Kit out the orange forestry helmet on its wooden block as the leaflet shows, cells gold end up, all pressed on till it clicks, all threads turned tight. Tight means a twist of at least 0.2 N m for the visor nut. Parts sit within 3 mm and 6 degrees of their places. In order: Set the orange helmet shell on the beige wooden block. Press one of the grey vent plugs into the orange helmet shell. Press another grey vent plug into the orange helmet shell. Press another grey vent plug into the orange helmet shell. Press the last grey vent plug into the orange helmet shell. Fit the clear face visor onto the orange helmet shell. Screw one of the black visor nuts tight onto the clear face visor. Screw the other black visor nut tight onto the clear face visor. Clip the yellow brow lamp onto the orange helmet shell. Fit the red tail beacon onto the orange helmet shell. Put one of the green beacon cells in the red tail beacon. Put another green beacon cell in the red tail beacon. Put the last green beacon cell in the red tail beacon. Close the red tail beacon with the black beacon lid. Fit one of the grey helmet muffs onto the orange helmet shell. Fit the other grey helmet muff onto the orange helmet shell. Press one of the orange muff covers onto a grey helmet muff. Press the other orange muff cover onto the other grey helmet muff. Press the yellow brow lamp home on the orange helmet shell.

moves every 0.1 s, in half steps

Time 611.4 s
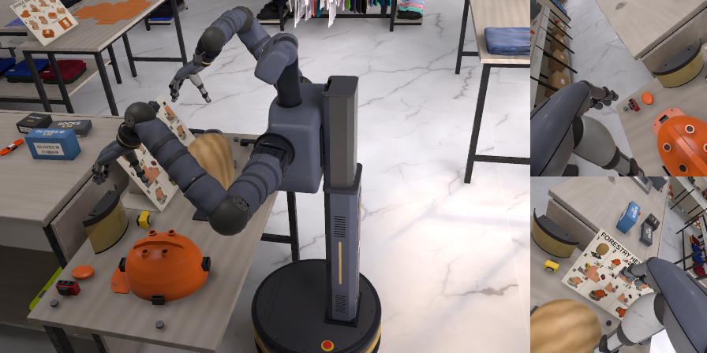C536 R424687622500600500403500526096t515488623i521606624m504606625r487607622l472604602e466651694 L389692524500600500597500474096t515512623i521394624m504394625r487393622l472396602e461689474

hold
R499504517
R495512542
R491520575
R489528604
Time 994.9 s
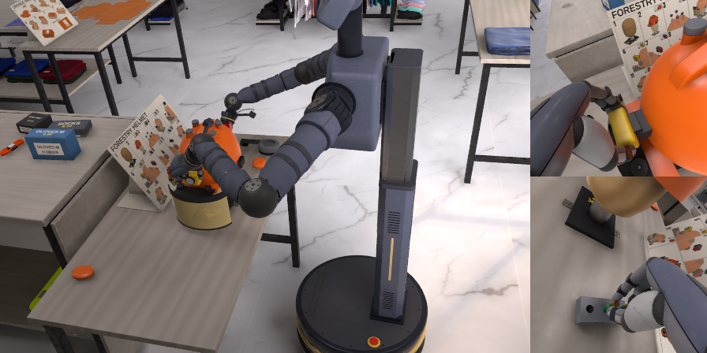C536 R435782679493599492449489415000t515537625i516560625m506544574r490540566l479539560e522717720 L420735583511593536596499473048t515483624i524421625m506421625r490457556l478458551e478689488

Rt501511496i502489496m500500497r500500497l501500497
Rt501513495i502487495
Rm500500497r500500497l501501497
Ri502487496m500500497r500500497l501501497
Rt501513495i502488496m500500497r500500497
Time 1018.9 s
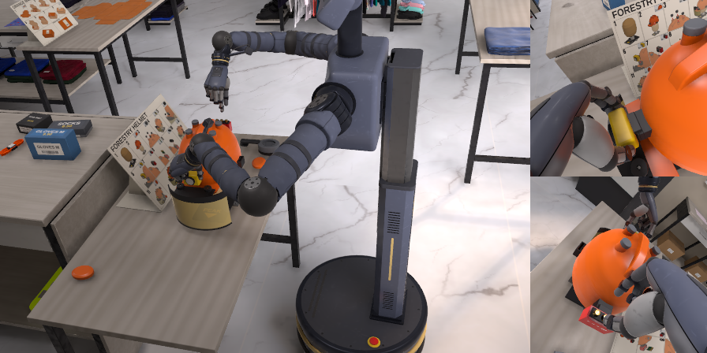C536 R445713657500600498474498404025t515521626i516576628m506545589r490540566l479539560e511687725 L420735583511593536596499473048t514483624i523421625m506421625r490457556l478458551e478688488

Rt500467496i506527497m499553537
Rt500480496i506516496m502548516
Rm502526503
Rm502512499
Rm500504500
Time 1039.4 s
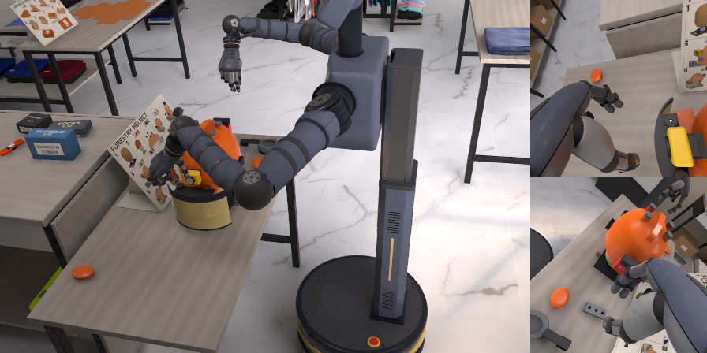C536 R456712693503600504480504402034t515522625i523571626m507571626r490540566l478539559e528685736 L408723564514595528597481515069t515495625i524412625m506411625r490459566l478461559e475684490

R500500500 L453512450484446472500
L453520453484444472500
L451522453486444473500
L446520452487444474500
L442516444489444476500
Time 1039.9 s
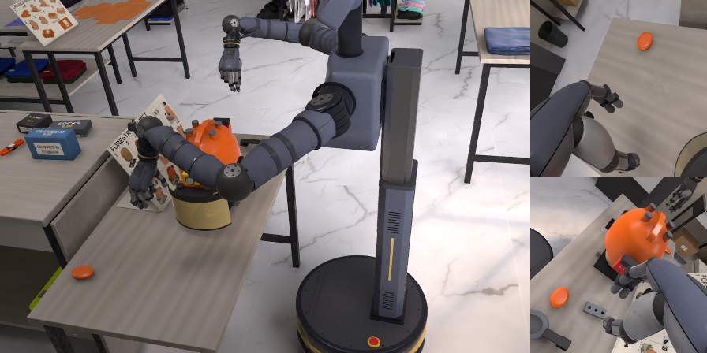C536 R456712693503600504480505402034t515522625i523571626m507571626r490540566l478539559e528685736 L395727550525593527569464563069t515495625i524412625m506411625r490459566l478461559e463686502

L441510440492444478500
L447506445494456482500e462484554
L458504456497470488500
L477500474499484494500
hold
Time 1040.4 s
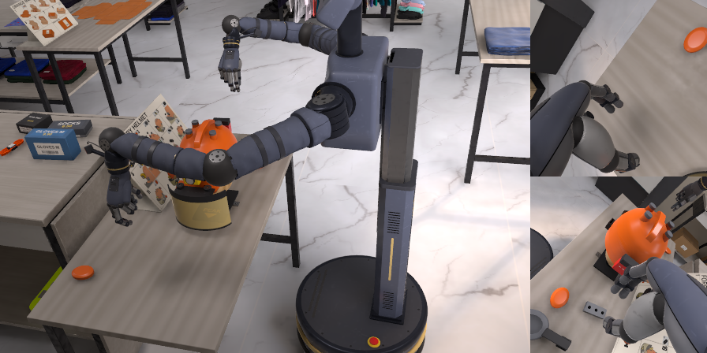C536 R456712693503600504480504402034t515522625i523571626m507571626r490540566l478539559e528685736 L383729538529590533537458583069t515495625i524412625m506411625r490459566l478461559e454683515

hold
hold
L500502500
hold
L499502502
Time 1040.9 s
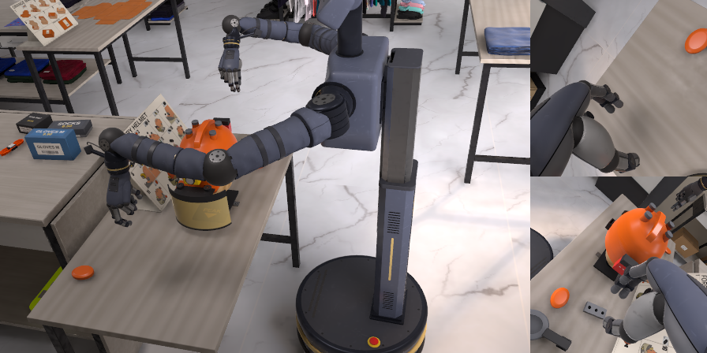C536 R456712693504600504480504402034t515522625i523571626m507571626r490540566l478539559e528685736 L383729538528590533537458583069t515495625i524412625m506411625r490459566l478461559e454683515

L497502500
hold
hold
hold
B500500498
B500500491
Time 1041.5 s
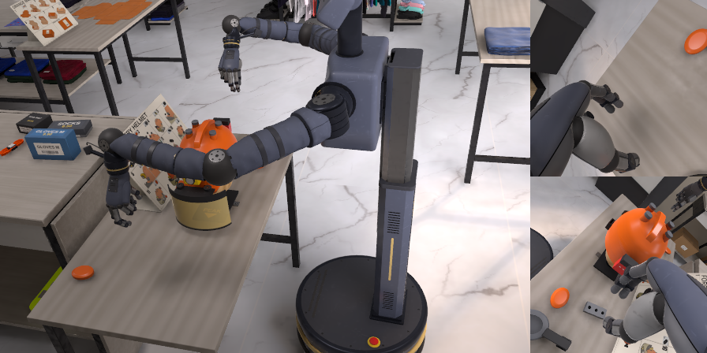C536 R456712693503600504480504402034t515522625i523571626m507571626r490540566l478539559e528685736 L382729538528590533537458583069t515495625i524412625m506411625r490459566l478461559e454684515

B500500482
B500500473
R502500504 L501498506 B500500464
B500500456
R503500502 B500500448
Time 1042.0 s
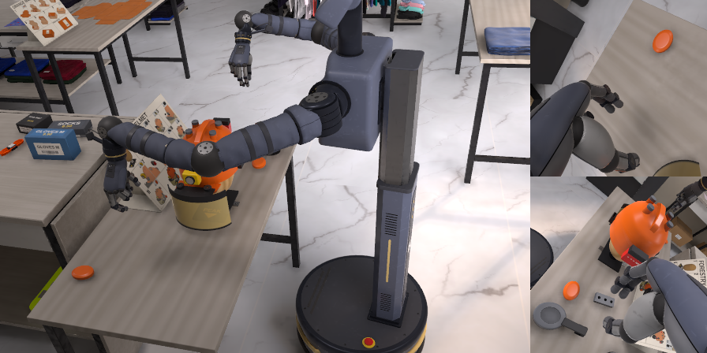C536 R467712704504600504470505405034t515522625i523571626m507571626r490540566l478539559e543685739 L376729558532590529546458578069t515495625i524412625m506411625r490459566l478461559e445684528

B500500442
L500500503 B500500435
R502500501 B500500430
B500500426
L502498501 B500500423
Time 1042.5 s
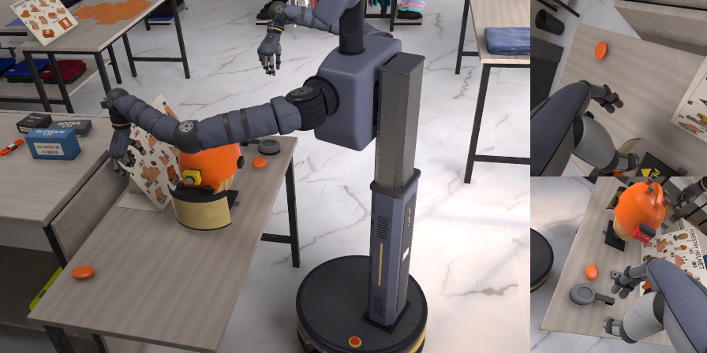C536 R495712725505600502447504415034t515522625i523571626m507571626r490540566l478539559e578685739 L371729606538590521564458565069t515495625i524412625m506411625r490459566l478461559e430684559

B500500420
B500500419
R503500500 B500500418
B500500419
B500500421
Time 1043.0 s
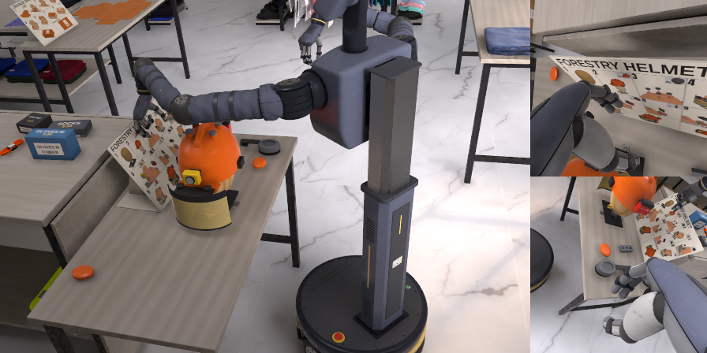C536 R536712739505600501424504435034t515522625i523571626m507571626r490540566l478539559e619685727 L381729663542590508581458542069t515495625i524412625m506411625r490459566l478461559e423684601

B500500424
B500500428
R498498499 B500500433
B500500439
L500500497 B500500445
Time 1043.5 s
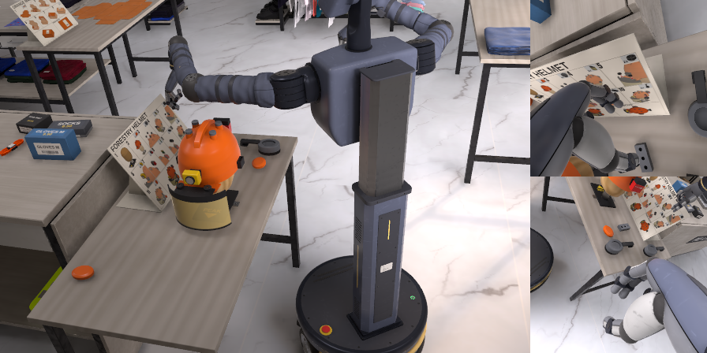C536 R573712740505600499409504458034t515522625i523571626m507571626r490540566l478539559e649685707 L404729708543590497589458519069t515495625i524412625m506411625r490459566l478461559e428684637

B500500452
R498500499 L497500498 B500500460
L497500498 B500500469
R497500500 B500500478
B500500487
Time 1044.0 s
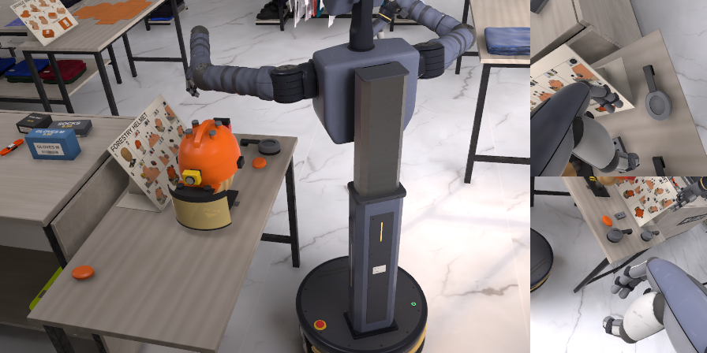C536 R592712737505600499404504471034t515522625i523571626m507571626r490540566l478539559e663685694 L420729729542590491591459507069t515495625i524412625m506411625r490459566l478461559e434684655

R496498499 L497500498 B502500494
B510500493
B523500485
B537499474
R503508512 L504506514 B548498466
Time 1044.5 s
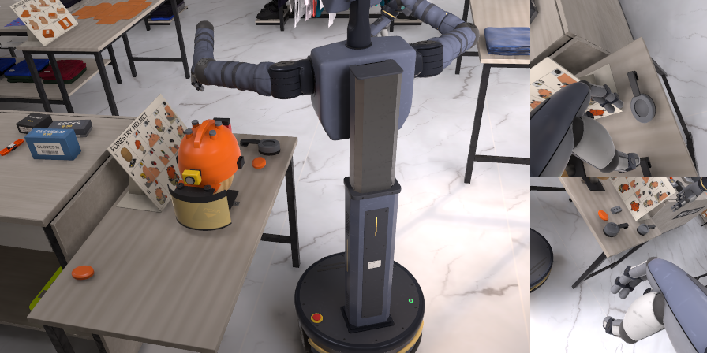C536 R597711743505600499403505476034t515522625i523571626m507571626r490540566l478539559e666685698 L425728744542590489591458502069t515495625i524412625m506411625r490459566l478461559e435684670

B555498462
R505504504 B558498462
B556498463
B550498466
B540499472
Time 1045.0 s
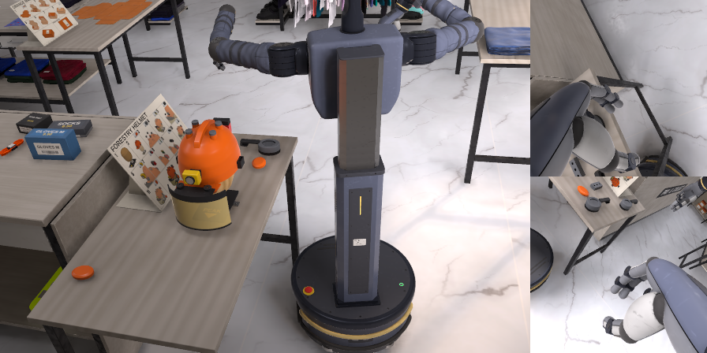C536 R614712768505600498401504490034t515522625i523571626m507571626r490540566l478539559e676685711 L444729793540590483590458489069t515495625i524412625m506411625r490459566l478461559e444684717

B527499481
R498496493 L496496492 B513500491
hold
hold
R498496496
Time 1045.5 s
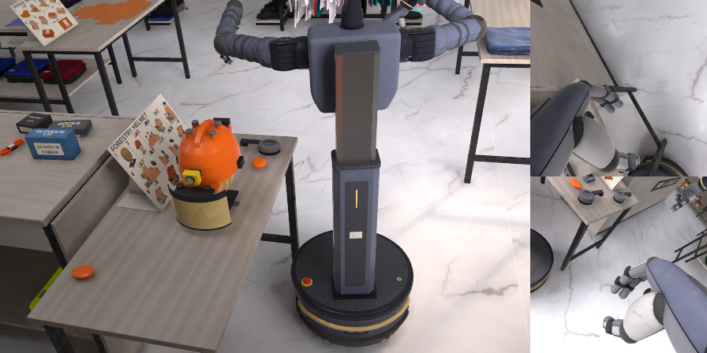C536 R619712772505600498400504494034t515522625i523571626m507571626r490540566l478539559e678685714 L449729803539590481590458486069t515495625i524412625m506411625r490459566l478461559e446684728

hold
hold
hold
hold
hold
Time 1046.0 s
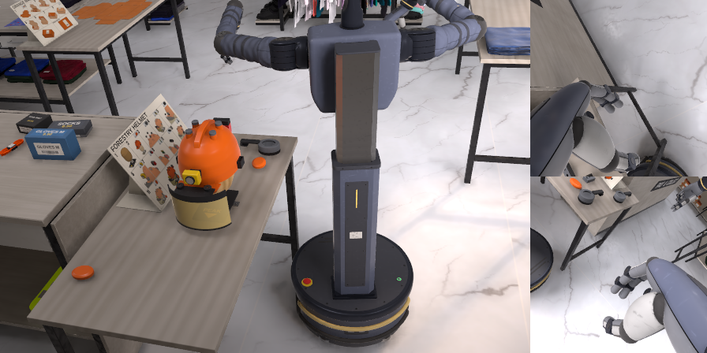C536 R619712773505600498400504494034t515522625i523571626m507571626r490540566l478539559e678685714 L450729803539590481590458486069t515495625i524412625m506411625r490459566l478461559e446684728

hold
L488514483499494502500t500503500i500497500m500497500
L473528460496484505500t500512500i500488500m500489500
L454544433495470506500m500489500
L443556414491458508500
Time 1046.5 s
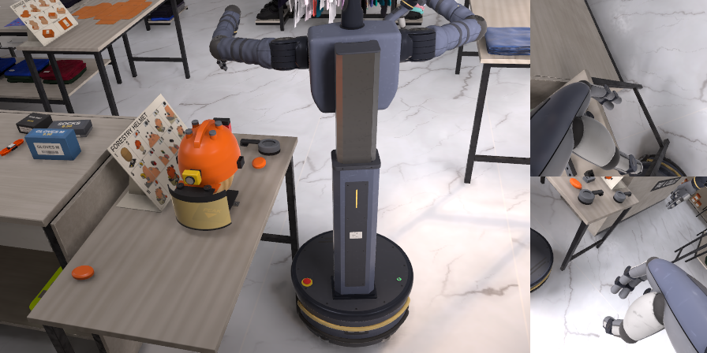C536 R619712773504600498400504494034t515522625i523571626m507571626r490540566l478539559e678685714 L444735795538591484592461498089t515505625i524401626m506402625r490459566l478461559e441686722

L441562404487448510500
L447562406483442509500
L456560408480440509500
L460558409478440511500e480510464
L463558409477442513500e483508466
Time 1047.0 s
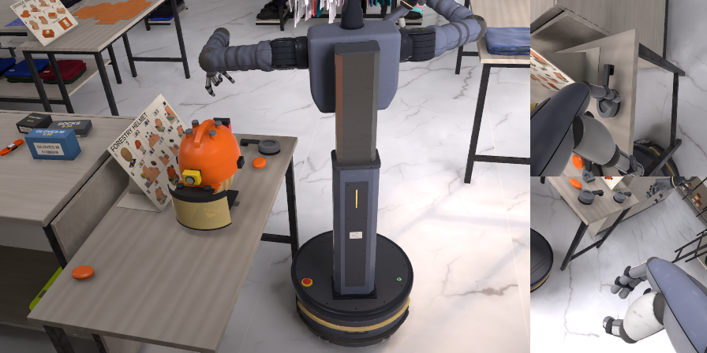C536 R619712773505600498400504494034t515522625i523571626m507571626r490540566l478539559e678685714 L430752770536593490582474551093t515507625i524400625m506400625r490459566l478461559e432691708

L464558407477442513500e485508470
L464560404477442513500e486512466
L460558399478442511500
L460558396481448508500
L459556401483456505500
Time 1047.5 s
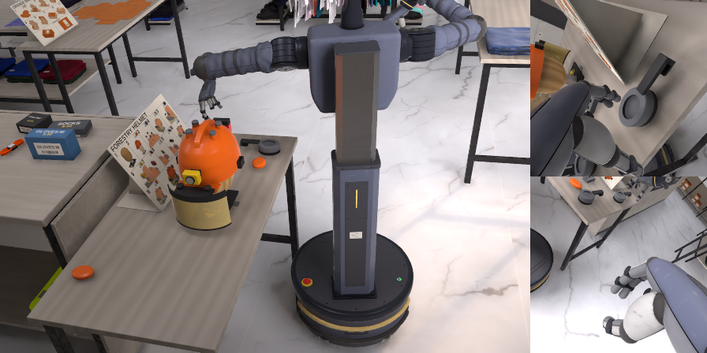C536 R619712773505600498400504494034t515522625i523571626m507571626r490540566l478539559e678685714 L421766746532594490549493587093t515507625i524400625m506400625r490459566l478461559e427694697

L472550426489470501500
L484540456494484501500
L495522481
hold
hold
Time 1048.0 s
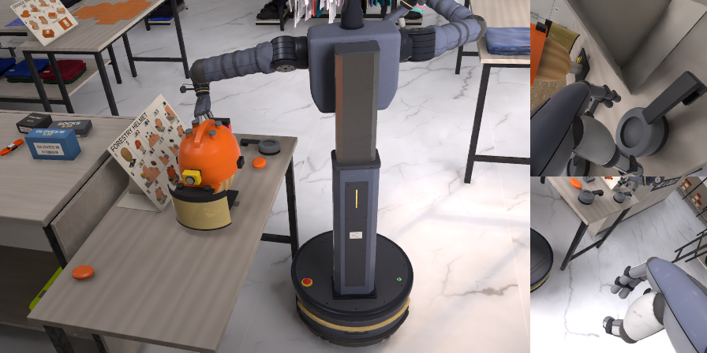C536 R619712773505600498400504494034t515522625i523571626m507571626r490540566l478539559e678685714 L415777732532594489531500595093t515507625i524400625m506400625r490459566l478461559e426695693

hold
L500500500
hold
hold
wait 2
L504518498
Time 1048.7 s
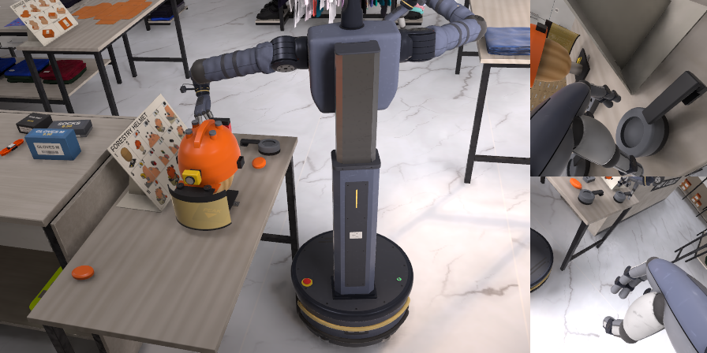C536 R619712772505600498400504494034t515522625i523571626m507571626r490540566l478539559e678685714 L415776732532594489531500595093t515507625i524400625m506400625r490459566l478461559e426695693

L508536496
L508542496
L507534498
L504520498
L500506500
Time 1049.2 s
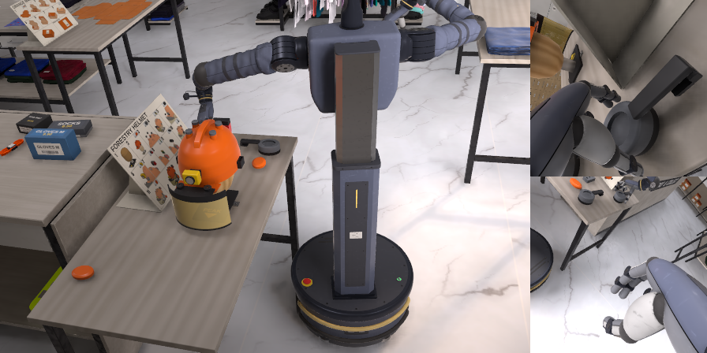C536 R619712773505600498400504494034t515522625i523571626m507571626r490540566l478539559e678685714 L417785732532594489531500595093t515507625i524400625m506400625r490459566l478461559e428699695

L500500500
Lt500497500i500504500m500505500
Lt500496500i500505500
Li500504500m500505500
Lt500497500i500504500m500505501
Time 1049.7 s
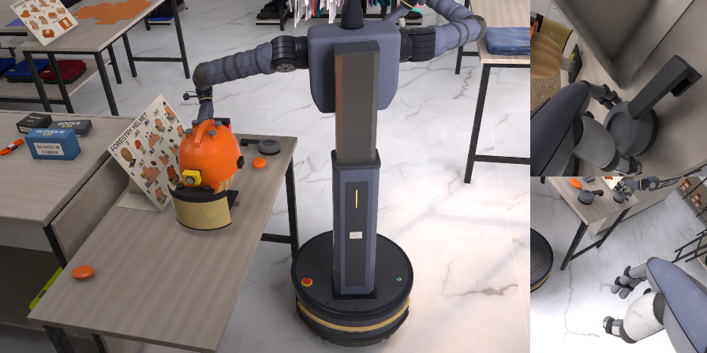C536 R619712772505600498400504494034t515522625i523571626m507571626r490540566l478539559e678685714 L417785732532594489531500595083t515503625i524405626m506405625r490459566l478461559e428699695

Lt500496500i500504500m500505500
Li500504500m500505500
Lt500497500i500504500m500505500
Lt500497500i500504500m500505500
Lt500497500i500504500m500505500
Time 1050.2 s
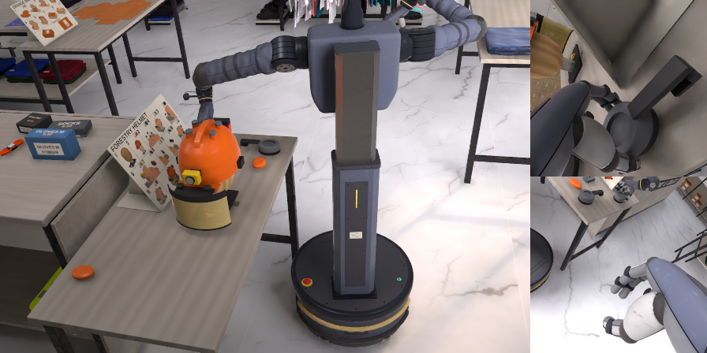C536 R619712772505600498400504494034t515522625i523571626m507571626r490540566l478539559e678685714 L417785732532594489531500595071t515498625i524411626m506413625r490459566l478461559e428699695

Lt500497500i500504500m500505500
Lt500502500i500504500m501500500
Li500505500m500499500
Lt499500500i500499500m500501500
Lt500481500i499507500m499509499r500500499l501500499
Lt502462496i498516498m500518496r500500497l501500497
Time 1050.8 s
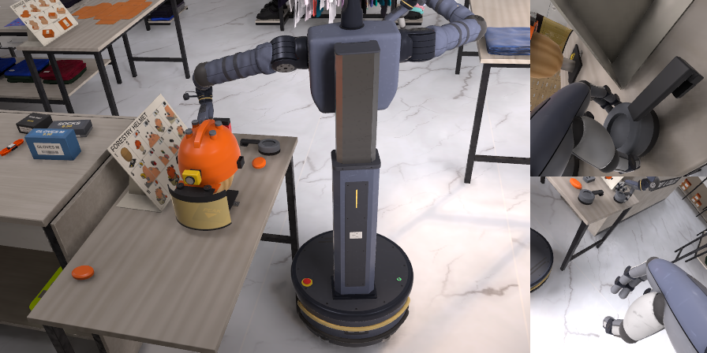C536 R619712772505600498400504494034t515522625i523571626m507571626r490540566l478539559e678685714 L417785732532594489531500595066t515496625i524415626m506415625r490459565l479461559e428699695

Lt503451490i498524497m499524494
Lr500500497
Lt503452489i498525496m500525493r500500497l501499498
Lm500525493l501499498
Lr500500497l500500498
Ll500500498
L500496500r500499497l500500498
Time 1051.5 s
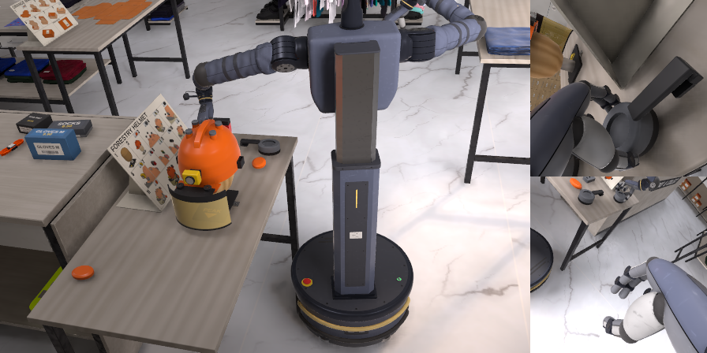C536 R619712772505600498400504494034t515522625i523571626m507571626r490540566l478539559e678685714 L417785732532594489531500595064t515494625i524416625m506416625r490460560l479460554e428699695

L503476505500504500500
L513456516500510500500r500499498l500499498
L534442537500530503500
L555438556502552504500r500499498
L560442563505564504500
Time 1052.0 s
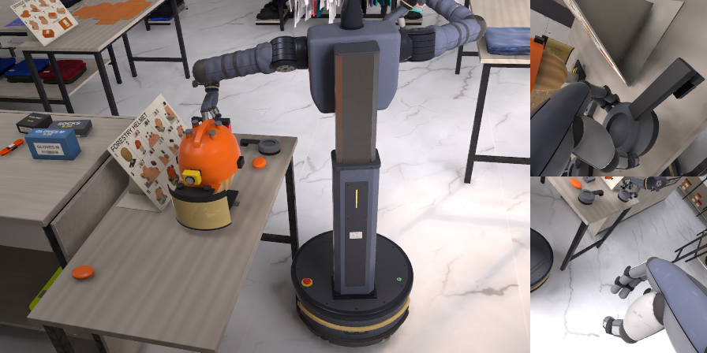C536 R619712772505600498400505494034t515522625i523571626m507571626r490540566l478539559e678685714 L424774739528595483552500586064t515495625i524416625m506416625r490458557l478459551e427696696

L553448558506566502500
L548452551506564502500e505486522
L545456546506562502500
L542458544507564501500
L542458541509564502500
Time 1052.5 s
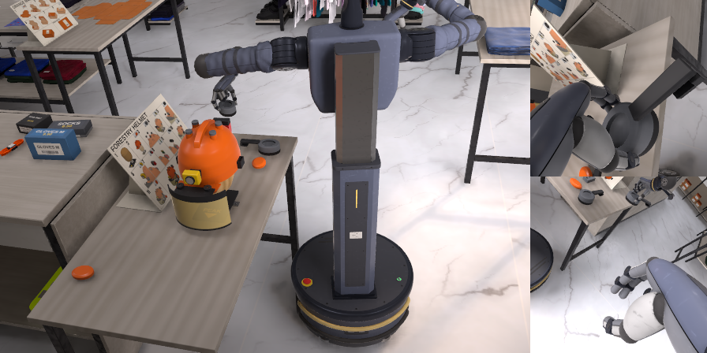C536 R619712772505600498400505494034t515522625i523571626m507571626r490540566l478539559e678685714 L436761753513596476592498540064t515495625i524416625m506416625r490458556l478459551e429693701

L538458538510564500500
L537458537508564499500
L537458534508564499500
L535458533510562497500
L533460532510562497500
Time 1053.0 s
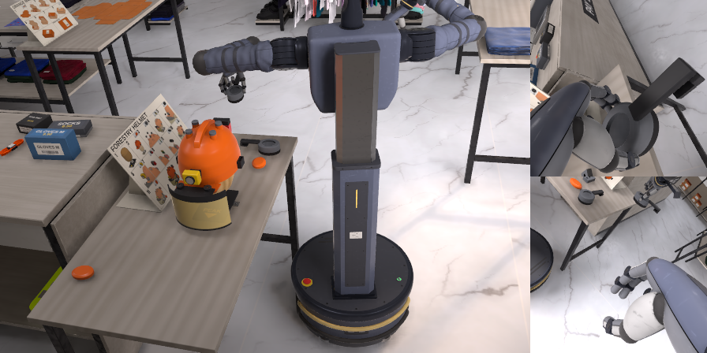C536 R619712773505600498400504494034t515522625i523571626m507571626r490540566l478539559e678685714 L446750763499598481598497480064t515495625i524416625m506416625r490458556l478459551e427689700

L532458533510564497500
L531456532510564497500
L532456531508564496500
L532456531508564496500
L532456531508564496500
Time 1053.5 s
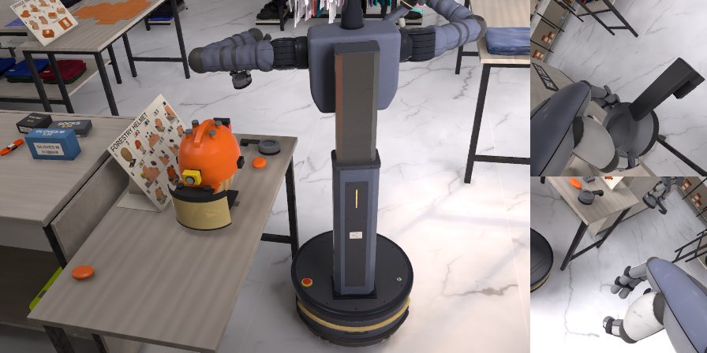C536 R619712772505600498400504494034t515522625i523571626m507571626r490540566l478539559e678685714 L455738772493599491569498427064t515495625i524416625m506416625r490458556l478459551e425685695

L532458531505564497500e491476480
L531456532504564495500
L534454535504564495500
L534454535504564495500
L534452537502564494500
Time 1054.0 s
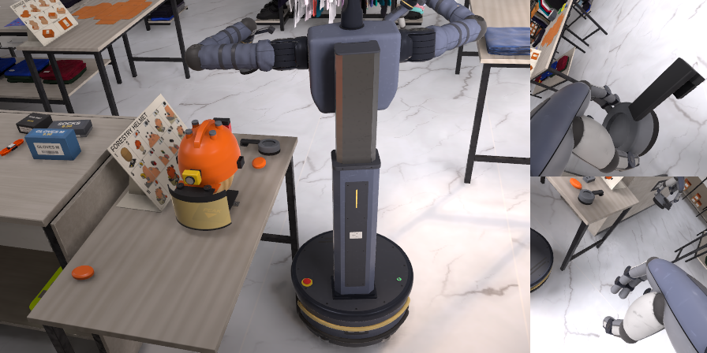C536 R619712772505600498400504494034t515522625i523571626m507571626r490540566l478539559e678685714 L464726781493600499515500401064t515495625i524416625m506416625r490458556l478459551e423680692

L537452540501564493500
L540448542499564494500
L542446544499564494500
L547440547498564496500
L551438551498562496500
